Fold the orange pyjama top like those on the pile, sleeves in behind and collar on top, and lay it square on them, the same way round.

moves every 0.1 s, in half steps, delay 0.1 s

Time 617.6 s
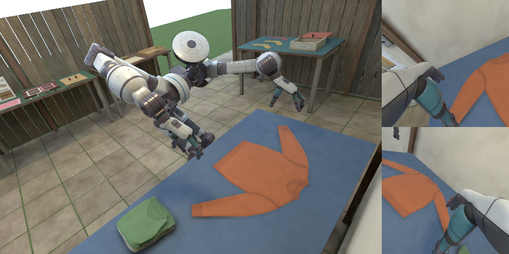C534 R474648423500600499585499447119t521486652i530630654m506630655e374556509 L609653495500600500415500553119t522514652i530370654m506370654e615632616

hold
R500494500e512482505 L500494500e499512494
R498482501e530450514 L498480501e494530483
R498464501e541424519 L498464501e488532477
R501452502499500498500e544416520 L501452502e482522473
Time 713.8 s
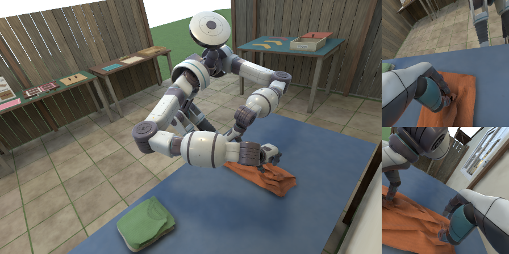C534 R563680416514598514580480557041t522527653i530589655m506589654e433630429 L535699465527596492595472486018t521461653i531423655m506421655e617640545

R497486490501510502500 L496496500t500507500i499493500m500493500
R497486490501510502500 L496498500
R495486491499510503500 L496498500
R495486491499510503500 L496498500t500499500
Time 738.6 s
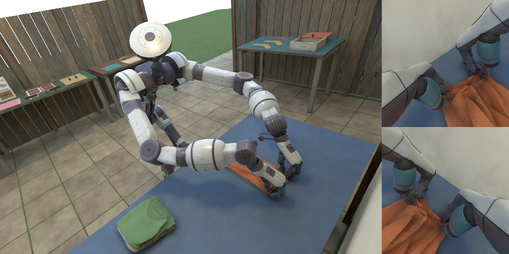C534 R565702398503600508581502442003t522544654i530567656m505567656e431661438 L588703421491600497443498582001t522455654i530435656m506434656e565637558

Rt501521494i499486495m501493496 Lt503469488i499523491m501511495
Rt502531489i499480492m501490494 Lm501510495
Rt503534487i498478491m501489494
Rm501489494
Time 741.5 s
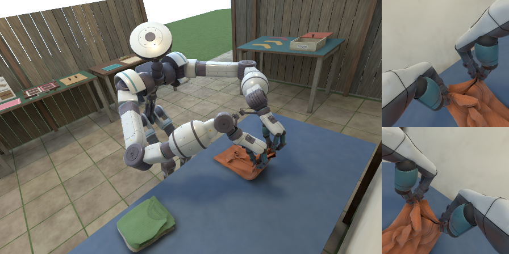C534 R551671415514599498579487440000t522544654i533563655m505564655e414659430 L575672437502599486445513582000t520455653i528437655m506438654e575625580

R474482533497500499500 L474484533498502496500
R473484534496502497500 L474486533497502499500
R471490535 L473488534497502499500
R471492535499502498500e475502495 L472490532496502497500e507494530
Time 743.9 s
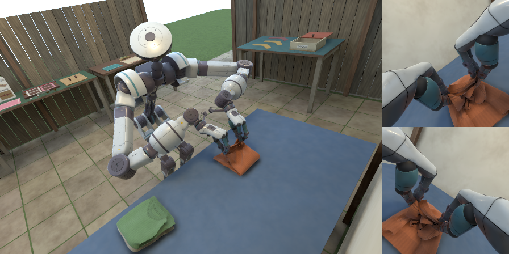C534 R519684455528594480571466439000t522544654i533563655m505564655e385676434 L544685475514594470454534582000t520455653i528437655m506438654e577637616

R492538511496500497500 L491538509496500497500
R493534508496500497500 L493536508496500497500
R495530507496500497500 L496530506496500497500
R497524504 L497524504
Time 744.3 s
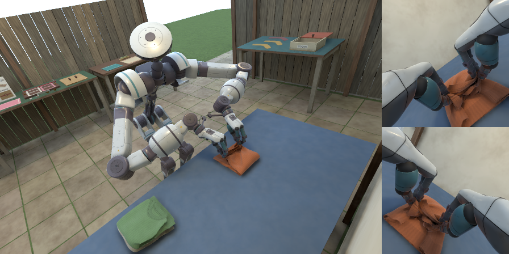C534 R517691457530593477571463440000t522544654i533563655m505564655e381680436 L542692477517593467455537581000t520455653i528437655m506438654e576642619

R498518501497500499500 L498518501499500498500
R498514501 L500512500
R500508500499500498500 L500508500
R500502500
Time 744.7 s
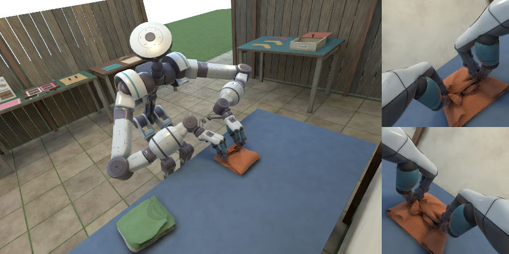C534 R517695457530592476570461440000t522544654i533563655m505564655e379682438 L542696477518592466455538581000t520455653i528437655m506438654e575645619

hold
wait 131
R500500500501500502500t503527490i496485494m501494496 Lt504475490i501516493m500503497
Rt501506496i498502499m500510499 L500500500501502502500t502495497i502497500m500488500
R502500499504500503500t500484499i498526501m500524501 Lt501516500i502477500m500474501
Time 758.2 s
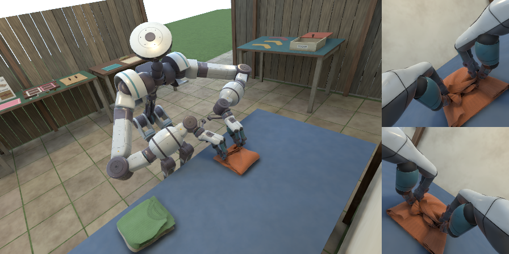C534 R517695457531592476570461440000t521544654i533562655m505564655e379683438 L542696477518592466455538581000t521455653i528437655m506438654e575645619

R502498499505500504500t500478500i498524500m500528501 L502498499504500503500t500522500i501471500e504486494
R502496499505500504500t501476500i498528498m501522499 L501498497505500504500t500526501i500472498m500484500
R502498499504500503500t500488500i498515498m500509499 L501498497505500504500t500512500i500487499m500490500
R502500499505500504500t500497499i499507499e506492495 L500500500505500504500m500494500
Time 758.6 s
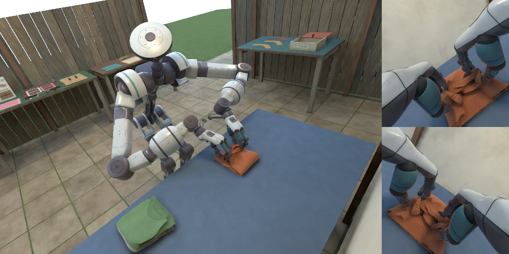C534 R517695457528594479571465439043t521525653i531586655m506592655e381682438 L542695477515593468455536582042t521474653i530410655m506413654e576643619

R502498499506500504500t500501500i500501500e508490494 L502498499505500504500t500499500
R502498499506500504500m500499500 L501498497505500504500i500501500
R502498499505500504500 L501500497505500504500
R502498499505500504500 L501498497504500503500
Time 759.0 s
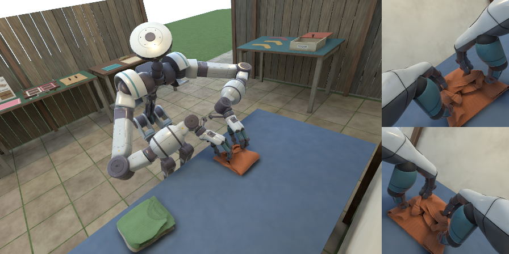C534 R517695457526595482572469438051t521522653i530593655m505594654e382681437 L542696477512595471454531583050t521477653i530406654m506407654e576642618

R502498499 L500498500504500503500
R502498499504502503500 L500498500504500503500
L500500500
R499500503503500501500 L498500501501500502500
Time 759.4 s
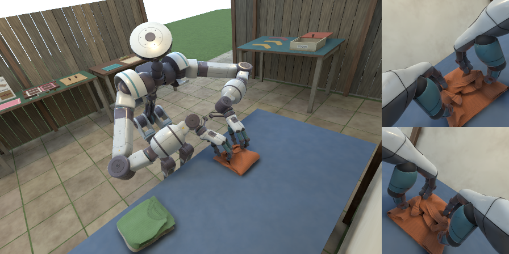C534 R518694457523596485572472437050t521523653i530593655m506593654e383680436 L542695476510596473453528584050t521477653i530407654m506407654e576641617

R496502505504500503500 L496502505502500504500
R493502508505500504500 L493500508505500504500
R490500512505500504500 L492500511506500504500
R489500514505500504500 L488500513506500504500
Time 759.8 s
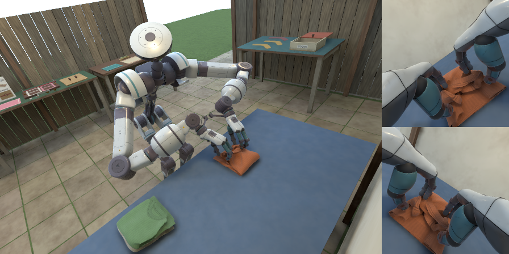C534 R517694458521597487573476436050t521523653i530593655m506593654e384680436 L541695477508597475453526584050t521477653i530407654m506407654e576641617

R488500515507500505500 L487502514507502505500
R489500517507500505500 L485500514507502505500
R488500515507500505500 L487500514507500505500
R486502516506500508500 L486500516507500505500e502486499
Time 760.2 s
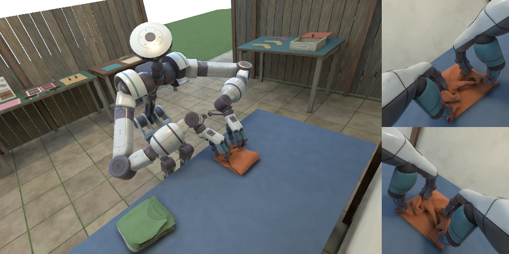C534 R514694461518598492573481435050t521523653i530593655m506593654e384680436 L538696481505598480453520586050t521477653i530407654m506407654e577639617

R486500516506500508500 L486500516507500505500
R487500518507500505500 L484502517505500506500
R483500520506500504500e496496497 L482502518505500506500
R482500523504500503500 L481500521505500504500
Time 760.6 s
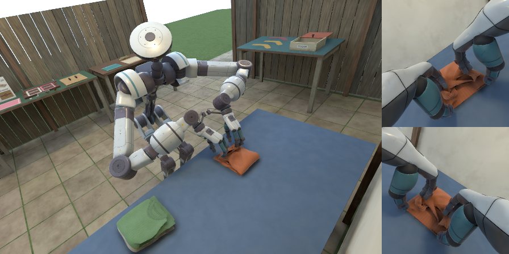C534 R511695465514599497574487434050t521523653i530593655m506593654e385680437 L535696484501599484452514586050t521477653i530407654m506407654e577638618

R481500523505500504500 L481500523506500504500
R481502523505500504500 L481502523506500504500
R484500522505500504500 L484500522505500504500
R486500516505500504500 L487502518505500504500
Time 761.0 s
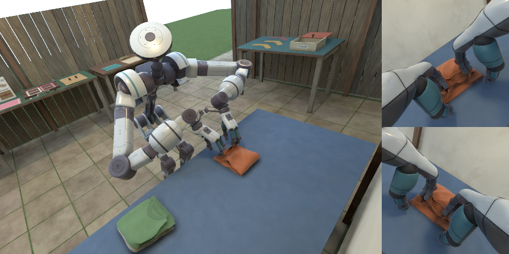C534 R507695470512599500574491434050t521523653i530593655m506593654e384680437 L530696489498599488451510587050t521477653i530407654m506407654e577637619

R490498512505500504500 L489500514505500504500
R493498508 L493498508504500503500
R497494504504500503500 L497494504503500501500
R498488501 L498488501503500501500
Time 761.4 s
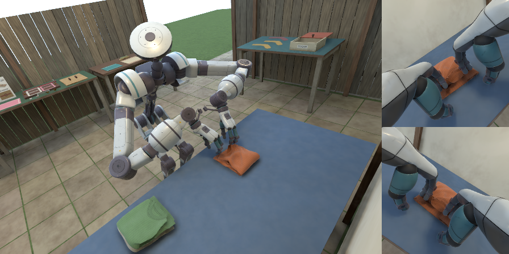C534 R505695473509600503574495433050t521523653i530593655m506593654e384681437 L528696492495599491451506587050t521477653i530407654m506407654e577637621

R498480501 L498482501504500503500e504480495
R498476501501498502500 L501476502
R498472501502500504500 L501470502
R500470500 L501468502503500501500
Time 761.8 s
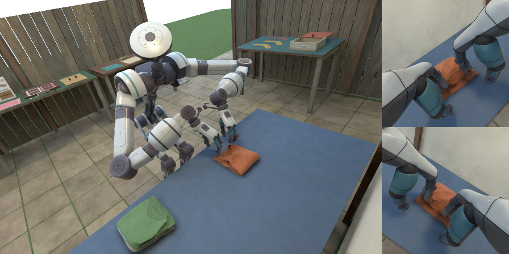C534 R504691474508600504575496434050t521523653i530593655m506593654e386680436 L528692493494600493451504587050t521477653i530407654m506407654e577634620

R500470500503500501500e512482489 L500470500
R500476500 L499478498501500502500
R499484498 L499486498
L500492500
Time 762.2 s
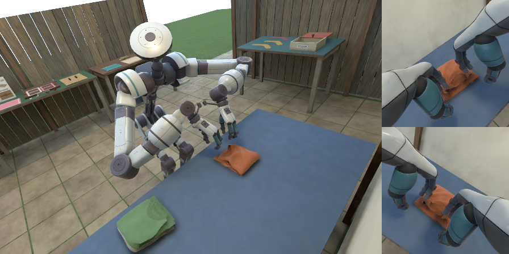C534 R504685474507600506575498433050t521523653i530593655m506593654e388677434 L528686493493600494451502587050t521477653i530407654m506407654e578631620

hold
hold
hold
R504500495 L504500495
R510500488 L510500488
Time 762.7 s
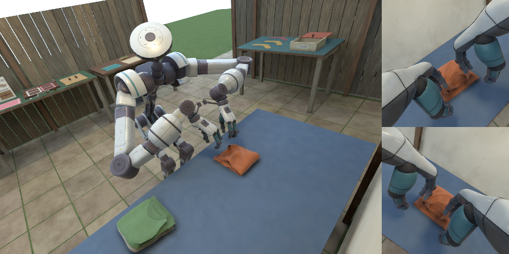C534 R504684474507600506575499433050t521523653i530593655m506593654e389676434 L528685493493600494451502587050t521477653i530407654m506407654e578631620

R519500479496498497500 L516502478497500499500
R523502475495498496500 L521502471496500497500
R526504471497500495500 L523504470494500496500e500498487
R526506471497500495500 L523504470494500496500e501502493
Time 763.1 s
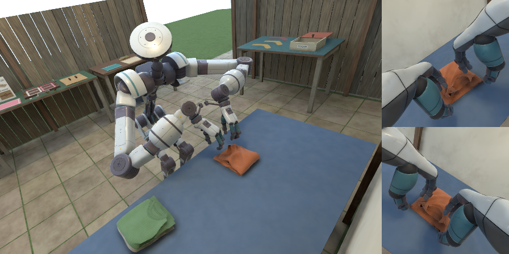C534 R507684470508600504575496434050t521523653i530593655m506593654e389676434 L531686489494600493451504587050t521477653i530407654m506407654e578631618

R522508473495498496500 L520506474495500498500e499504489
R519508477495498496500 L519508475495500498500
R517510480496500493500 L515508481494500496500
R512510485496500493500 L511508486494500496500
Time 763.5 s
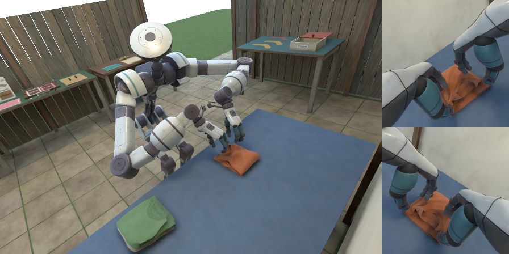C534 R512686464511599502576493435050t521523653i530593655m506593654e389676434 L535687483496599489451508587050t521477653i530407654m506407654e578632616

R505510493 L507510492
R503512496496500497500 L503512496496500497500
R502518499 L500518500
R500524500499500498500 L500524500
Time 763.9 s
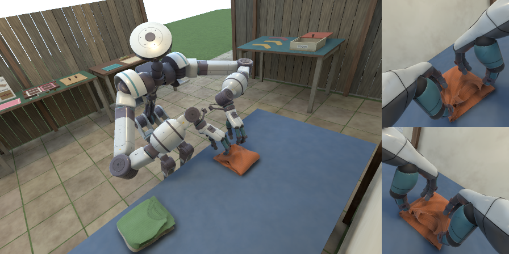C534 R514688462514599499575489435050t521523653i530593655m506593654e387677435 L537689480498599486451511587050t521477653i530407654m506407654e578634615

R500528500 L502528499
R499532498e485506505 L500532500
R500534500e487506505 L500536500
R498536501 L500534500
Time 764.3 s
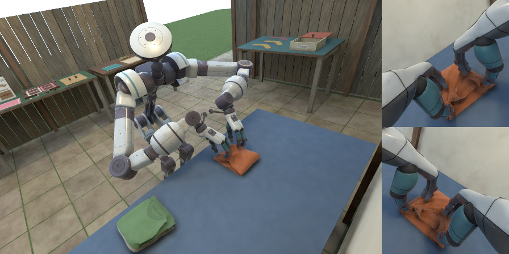C534 R515694461515599499575488435050t521523653i530593655m506593654e385679436 L537695480498599485451512587050t521477653i530407654m506407654e577637616

R498530501 L500528500
R500518500 L500518500
L500508500
hold
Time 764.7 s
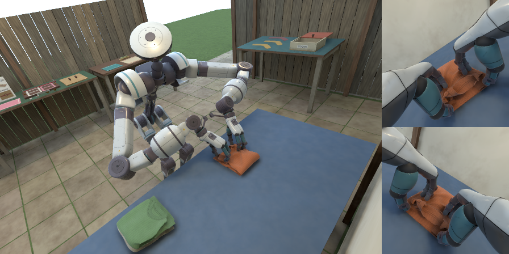C534 R514700461515599499575488435050t521523653i530593655m506593654e383681437 L537701480498599485451512587050t521477653i530407654m506407654e576640616

hold
R500502500
Li500500501
R500502500i500499500 L500504500
R500504500 L500506500
R502506499 L500506500
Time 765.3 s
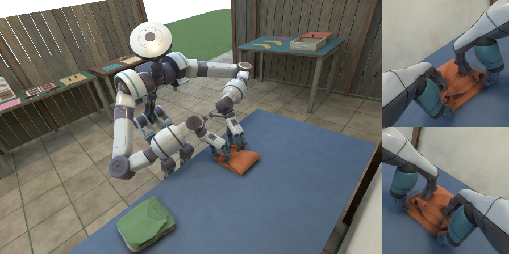C534 R514700462515599499575488435050t521523653i530593655m506593654e383681437 L537701480498599485451512586050t521477653i530407655m506407654e576641616

R502506499 L500506500
R500506500m501500501 L499508498
Li500501499
hold
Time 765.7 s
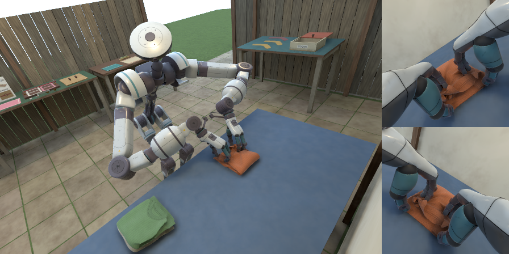C534 R515701461515599499575488435050t521523653i530593655m506593654e382682438 L537702480498599485451512586050t521477653i530407655m506407654e576641616

R502506499 L502504499
Rt500501500m500501500 L502506499i499500500
R500506500
L500506500
Rm499501500
hold
Ri500501500m499500500 Li500501500m499501500
Li501501500
Rt500500501
Rt500501501i500499500m500499500 Lt500499500
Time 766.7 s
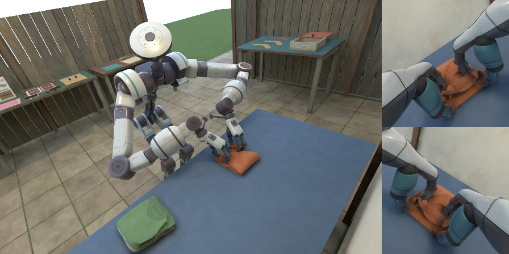C534 R514701462515599499575488435050t521523653i530594655m505593655e382682438 L537702480498599485451512587049t521477653i530407654m505407654e576641616

R504506498t500504500i500495500m500495500 L501506497t500496500i500504500m501504500
R504506495499500498500t500506500 L504506494t500495500m501505500
R504508495i500495500m500495500 L504506494497500499500i500505500
R504508495498500496500t500505500i500495500m500495500 L504506494495500498500t500496500i500505500m500505500
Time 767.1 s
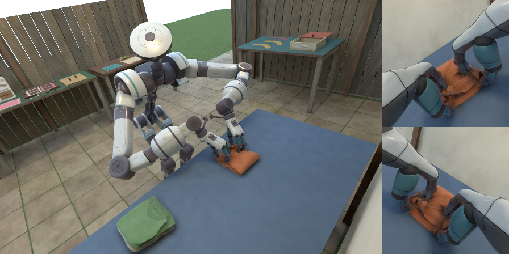C534 R515701461516599498575487436042t521527654i530590655m505589655e383682438 L537702480498599485451513586043t521474653i530410654m506410654e576642615

R504506495495500496500t500505500i500495500m500495500 L503508496495500498500t500496500i500504500m500504500
R504508495495500496500t500505500i500495500m500495500 L504508495496500497500i500505500m500504500
R506508495495500496500t500505500i500495500m500495500 L504506494496500497500t500496500i500505500m500505500
R506506495t500505500i500495500m500495500 L504506494495500498500t500496500i500505500
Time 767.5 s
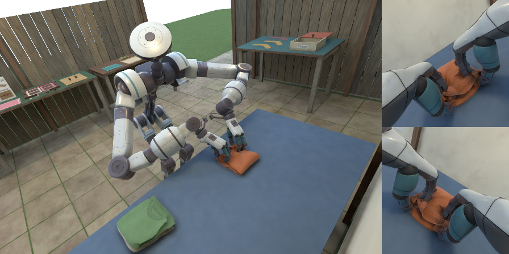C534 R516701460519598496575483436031t521532654i530585655m506584655e382683438 L538702479500598481452516586035t522470653i530415655m506415654e576643616

R504508495495500496500t500505500i500494500m500495500 L504506494494500496500t500496500i500505500m500505500
R504506495495500496500t500505500i500494500m500495500 L504506494494500496500t500496500i500505500m500505500
R504506495495500496500t500505500i500494500m500495500 L504506494494500496500t499496500i500505500m500505500
R506508495496500493500t500505500i500494500m500494500 L505506493494500496500t500496500i500506500m500505500
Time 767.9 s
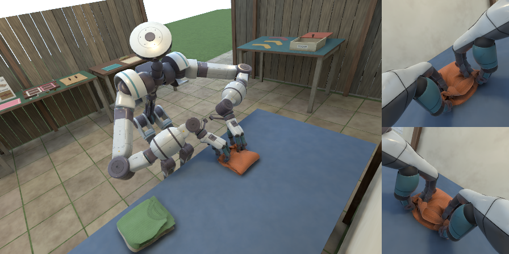C534 R517701459522597493574479437020t522537654i530578655m506578655e381683439 L538702478502597477452521585025t522466653i530421655m506420654e575644616

R504508495494500492500t500506500i500493500m500494500 L505506493493500495500t500496500i500506500m500505500
R504506495494500492500t499506500i500493500m500494500 L504506495491500496500t500496500i500506500m500505500
R505506497494500492500t499506499i500492499m500494499 L503508496491500496500t499495500i500506500m500505500
R504508495494500492500t499507499i500492499m500494499 L504508495490500494500t499495500i500507500m500505500
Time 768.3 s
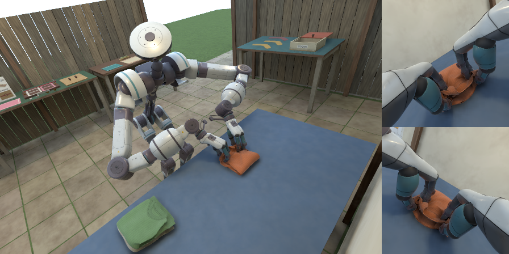C534 R518701459527596489573472438010t522542654i530572656m505572655e379684439 L539702476505596472453527584016t522462653i530426655m506426655e575646618

R506506495495500494500t500503499i500492499m500493499 L505506493491500496500t499495500i500508499m500506500
R505506493i500492499 L505506493t500497500i500509499m500506500
R505506493i500497499m501493499 Lt500499499i500509498m500506499
Rm501493499 L504506495i500503499m500507499
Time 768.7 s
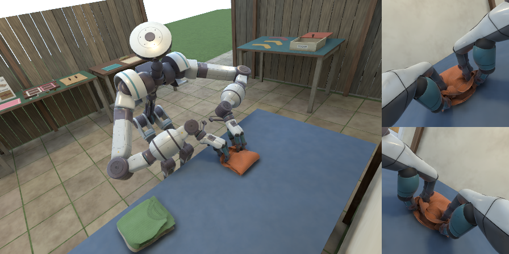C534 R519700458530594486572468439006t522540654i530567656m505567655e378685440 L540702475507594467453532582009t522461654i530432656m506431655e574648619

R504508495t500508498i500494498m501497498 Lm500507499
Rt501519494i499486495m500495496 L503508496m500507499
Rt502529490i499480493m501492495 Lt500489498i499508498m500503498
R502506499t503533488i498479491m501490495 Lt501479494i499515495m501506496
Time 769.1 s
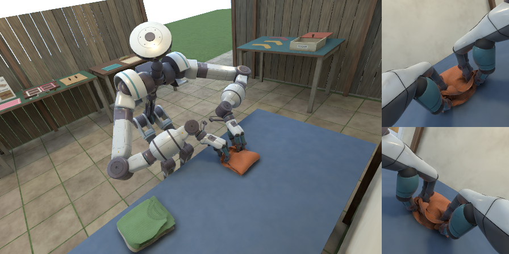C534 R519700458530594486572468439004t522541654i530565655m506566655e378685440 L540702475507594467454532582008t522463654i530433655m505435656e574648619

Lt503469489i499521491m501509494
R501508497m500489495 Lt503469489i499521491m501510495
R501508497i491486493
hold
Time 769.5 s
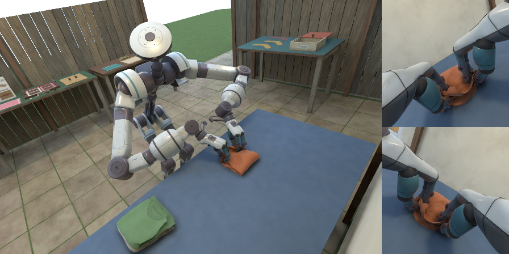C534 R519701458530594486572468439000t521544654i537560654m506566655e378686440 L540702475507594467453532582003t522459653i531436655m506436654e574648619

Ri494484493 Li500521491m501510495
Ri501480492 Lt504470489m501510495
Rm502489495
Rt507531488m502488495 Li498521491
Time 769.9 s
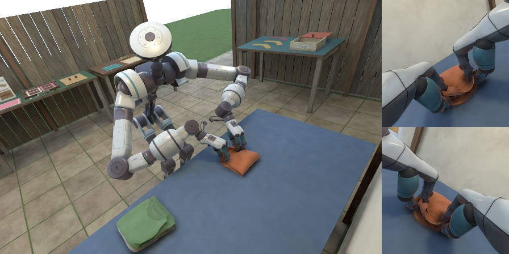C534 R519700458530594486572468439000t518544654i531561655m505566655e378686440 L540702475507594467454532582002t522459653i531436655m506436654e574648619

Rt506532488 Lm501510495
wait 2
Lm501511496
hold
Lt504469489i500522491m501511495
hold
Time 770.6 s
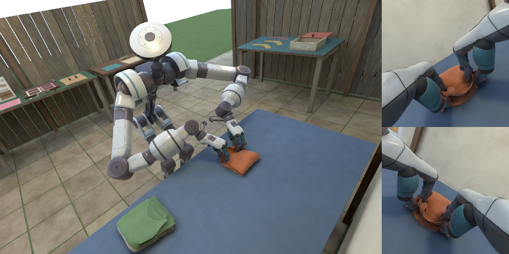C534 R519700458530594486572468439000t519544654i534559654m507565655e378686440 L540702475507594467454532582002t521459653i528436655m506437655e574648619

hold
Lt504467488m501511495
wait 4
R502502499 L502504499
R502496499 L502498499503500501500
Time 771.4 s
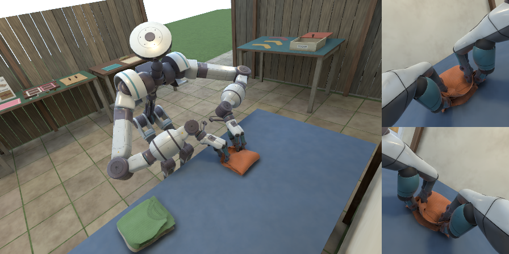C534 R519700458530594486572468439000t519544654i534559654m507565655e378686440 L540702475507594467454533582001t521460654i529438655m505439655e574648619

R504488498503500501500 L502490499
R504480498504500503500 L504480498504500503500
R503472496 L504472498
R503468496504500503500 L504466495504500503500
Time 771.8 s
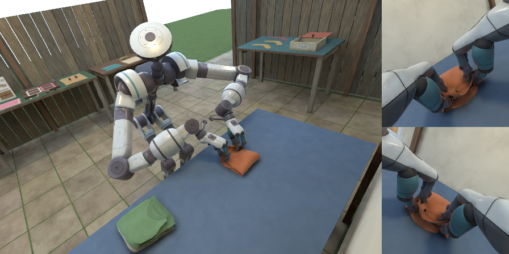C534 R519698457529595487572469438000t519544654i534559654m507565656e380685440 L540699475506595469453530583001t521460654i529438655m505439655e575647618

R504468495 L503468496504500503500
R504470495504500503500 L504470495504500503500e507474492
R504470495502500504500e518480486 L504470495504500503500
R505470493503500505500 L506468495504500503500
